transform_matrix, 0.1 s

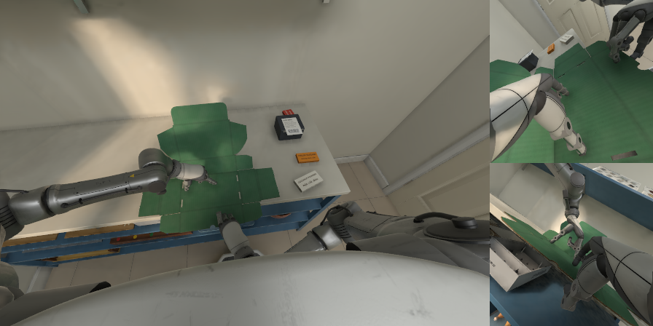R 313 49 795, 62 22 -76, 71 26 66, 28, tips 15 20 122, 16 82 124, 6 47 80, -11 44 71. L 469 130 817, -1 0 -100, -16 99 0, 74, tips 9 10 133, 16 -112 134, 6 -47 81, -11 -44 72. Base. Head -8 56. Camera 124 -9 1478, 55 -8 -83, -14 -99 0
right matrix: -0.338 0.710 0.617 0.313 0.941 0.257 0.220 0.049 -0.002 0.655 -0.755 0.795; gripper: 0.028; thumb: 0.015 0.020 0.122; index: 0.016 0.082 0.124; middle: 0.006 0.047 0.080; ring: -0.011 0.044 0.071
left matrix: -0.986 -0.165 -0.007 0.469 -0.165 0.986 -0.003 0.130 0.007 -0.002 -1.000 0.817; gripper: 0.074; thumb: 0.009 0.010 0.133; index: 0.016 -0.112 0.134; middle: 0.006 -0.047 0.081; ring: -0.011 -0.044 0.072
base: 0.000 0.000 0.000
head: -0.140 0.979

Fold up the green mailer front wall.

right matrix: -0.337 0.710 0.618 0.334 0.942 0.252 0.223 0.049 0.002 0.657 -0.754 0.793; middle: 0.006 0.046 0.080
left matrix: -0.986 -0.164 0.002 0.469 -0.164 0.986 -0.003 0.130 -0.002 -0.004 -1.000 0.807; thumb: 0.009 0.010 0.134
head: -0.140 0.976
